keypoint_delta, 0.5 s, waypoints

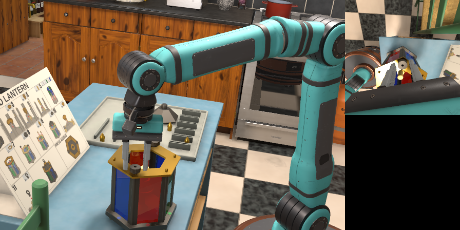R -42 532 929, 0 100 0, -100 0 -7, 35. Camera 731, 3 39 92, 100 -8 0

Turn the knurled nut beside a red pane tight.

R500501499461501550539501453
